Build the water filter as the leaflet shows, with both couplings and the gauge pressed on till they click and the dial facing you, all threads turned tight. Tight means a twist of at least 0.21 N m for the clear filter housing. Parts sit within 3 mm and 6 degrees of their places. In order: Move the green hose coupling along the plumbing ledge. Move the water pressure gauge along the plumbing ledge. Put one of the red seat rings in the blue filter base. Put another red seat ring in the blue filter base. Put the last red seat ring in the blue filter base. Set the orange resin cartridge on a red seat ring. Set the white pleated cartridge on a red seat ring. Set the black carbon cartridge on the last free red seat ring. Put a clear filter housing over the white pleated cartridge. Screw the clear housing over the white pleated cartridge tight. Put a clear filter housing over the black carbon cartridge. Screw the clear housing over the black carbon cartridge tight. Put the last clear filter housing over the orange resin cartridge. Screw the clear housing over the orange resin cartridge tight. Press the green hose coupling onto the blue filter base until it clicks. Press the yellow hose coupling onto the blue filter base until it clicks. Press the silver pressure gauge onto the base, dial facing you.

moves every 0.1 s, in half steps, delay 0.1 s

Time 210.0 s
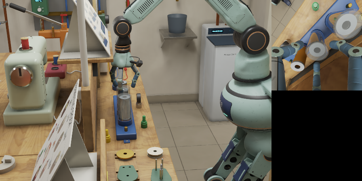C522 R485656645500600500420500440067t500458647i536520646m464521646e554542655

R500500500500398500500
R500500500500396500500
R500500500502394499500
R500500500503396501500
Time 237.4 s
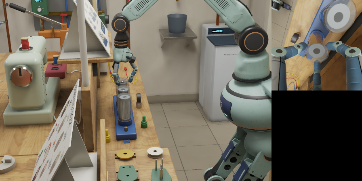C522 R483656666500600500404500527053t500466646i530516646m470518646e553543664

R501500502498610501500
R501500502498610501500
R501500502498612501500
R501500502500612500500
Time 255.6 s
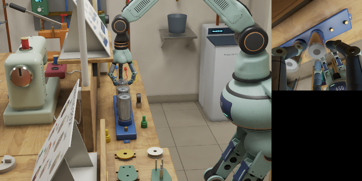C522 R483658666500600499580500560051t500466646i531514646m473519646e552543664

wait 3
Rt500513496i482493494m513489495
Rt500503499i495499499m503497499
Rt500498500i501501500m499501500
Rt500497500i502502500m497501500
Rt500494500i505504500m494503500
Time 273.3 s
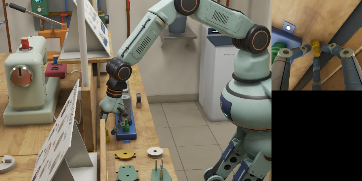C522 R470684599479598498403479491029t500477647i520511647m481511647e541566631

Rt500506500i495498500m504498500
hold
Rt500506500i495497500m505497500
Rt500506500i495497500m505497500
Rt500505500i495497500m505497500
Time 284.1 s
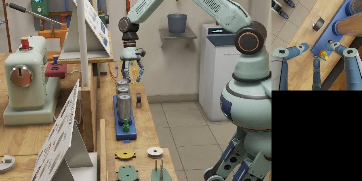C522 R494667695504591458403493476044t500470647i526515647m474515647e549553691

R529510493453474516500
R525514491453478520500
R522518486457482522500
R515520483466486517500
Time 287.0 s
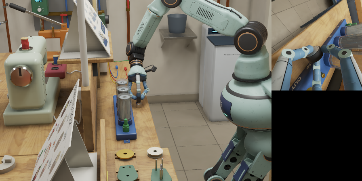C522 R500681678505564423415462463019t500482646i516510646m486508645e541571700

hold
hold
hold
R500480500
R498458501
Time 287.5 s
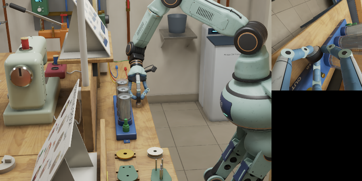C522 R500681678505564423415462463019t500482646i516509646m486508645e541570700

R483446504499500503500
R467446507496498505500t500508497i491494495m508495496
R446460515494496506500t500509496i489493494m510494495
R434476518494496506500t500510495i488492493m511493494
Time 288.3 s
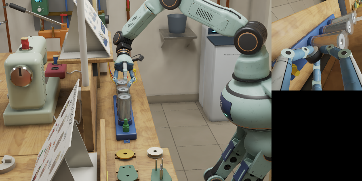C522 R483668682504561421419455462018t500483645i515509645m486508645e539575700

hold
hold
R500502500
R500506500503504501500
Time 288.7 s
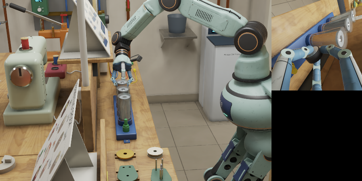C522 R482668682504560420419455462018t500483645i515509645m486508645e539575700

R499508498
R499508498503502501500
R500512500
R500512500
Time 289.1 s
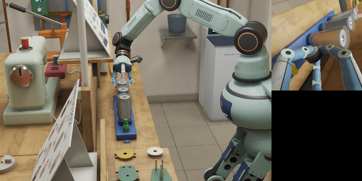C522 R482670681502562422419455463018t500483645i515509645m486508645e539575699

R500512500i489492494m512492493
R500510500
R500510500
R500510500
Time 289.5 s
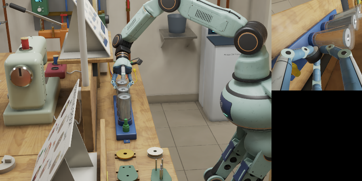C522 R482672681502562422419455463018t500483646i515508645m486508645e538576700

R500508500
hold
hold
R500506500t500514493i485490491m514489491
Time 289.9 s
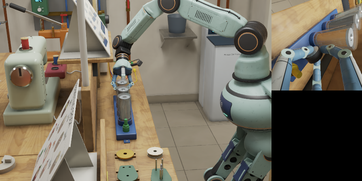C522 R482673681502562422419455463018t500483645i515509645m486508645e538577700

R499510498t500521488i475485483m524484483
R499512498t500523486i473483480m526482480
R497512499
R497514499m525481480
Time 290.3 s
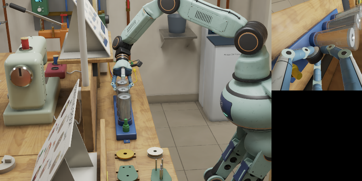C522 R482674681502562421419455463016t500485644i515510645m487509645e537578700

R498516501t500520488i473481479
Ri472482479m527483479
R498514501
R498508501
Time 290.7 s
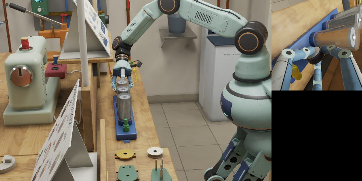C522 R482674681502562421419455463016t500486644i515511645m487510645e537578700

R498502501
R498498501
R498496501
hold
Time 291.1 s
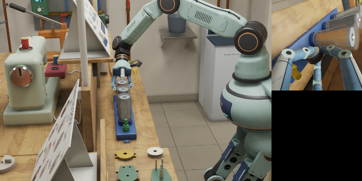C522 R482674681502562422418456463016t500485644i514510645m486509645e537577699

hold
hold
R499496503
R499494503
Rt500521487i474483480
hold
hold
R500500500500500500500
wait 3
Rt500514493i483490490m518490489
Rt500502499i497498499m503498499
Rt500498500i501501500m499501500
Rt500497500i503501500m498501500
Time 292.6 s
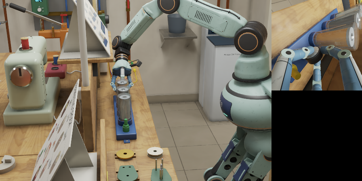C522 R481674681502562422418456463019t500483645i515510646m485510646e537577699

hold
hold
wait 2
R500484519
R501470535t500494500i505503500m494503500
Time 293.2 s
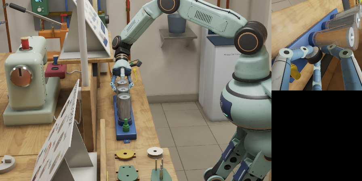C522 R481673682502562422418456463023t500481645i517511646m483510646e538577700

R505466537503500501500t500480502i517509501m483510501
R507470526508500502500t500473502i523513501m477513501
R516468511518500505500i520510501m481511501
R527468497529498508500t500488500i512506500
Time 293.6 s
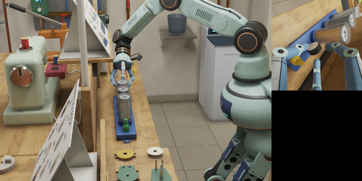C522 R483666688500567426419456460069t500457647i536522647m464522647e542569700

R533464489535496511500
R535462487539492513500m498501500
R533462489543490515500
R531462490545488519500m499500500
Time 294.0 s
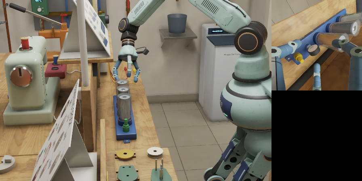C522 R490660686496583444425461447079t500452647i541524647m459524647e552549689

R533462489544484522500
R533462489544482524500
R533462489542482525500
R534462490542482525500
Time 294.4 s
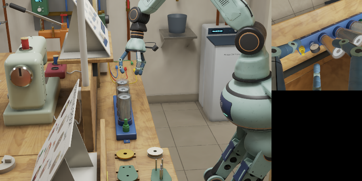C522 R496652685484595473438469428080t500452647i541524647m459524647e568532676

R532464491540480526500
R532464491538480526500
R532462491533480526500
R533464493530482526500
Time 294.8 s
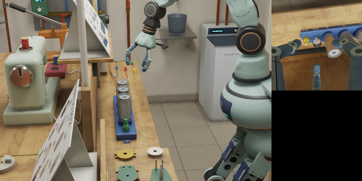C522 R503644684467594497455481413080t500452647i541524647m459524647e585523668

R530468495527484523500
R526472496521488518500
R515484498512494511500
hold
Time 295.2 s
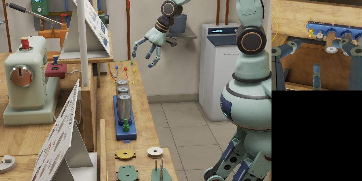C522 R509637683452587508468491406080t500452647i541524647m459524647e597519664

hold
hold
hold
hold
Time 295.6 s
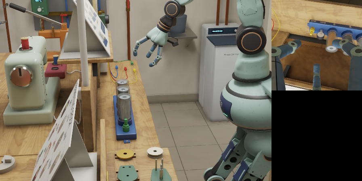C522 R509637683451587509468491406080t500452647i541524647m459524647e597519664

hold
hold
hold
hold
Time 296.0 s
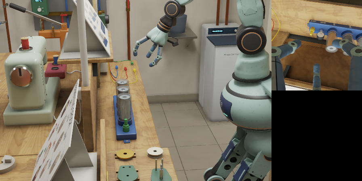C522 R509637683451587509468491406080t500452647i541524647m459524647e597519664

hold
hold
hold
hold
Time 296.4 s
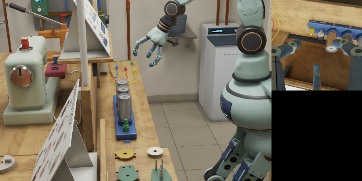C522 R509637683451587509468491406080t500452647i541524647m459524647e597519664

done
